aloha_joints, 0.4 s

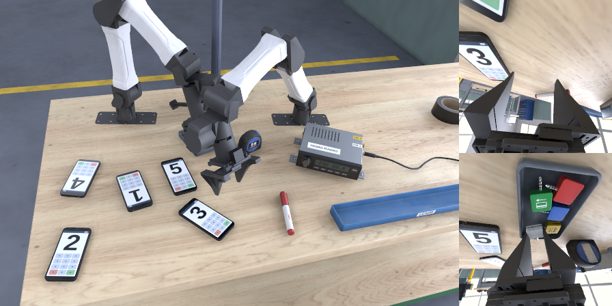R joints 57 -2 128 33 94 9, 222 -57 28, 25 26 -93, -74 67 -1, 25. L joints 44 39 71 66 118 81, 411 19 40, 37 30 -88, -62 79 0, 75. Camera 1097 -57 765, -74 8 -66, 6 100 6
[0.769, 0.680, 1.233, 1.156, 2.063, 1.412, 1.00, 0.999, -0.027, 2.233, 0.572, 1.636, 0.153, 0.33]

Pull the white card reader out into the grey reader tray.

[0.769, 0.680, 1.233, 1.156, 2.063, 1.412, 1.00, 0.996, -0.011, 2.254, 0.529, 1.635, 0.152, 0.20]
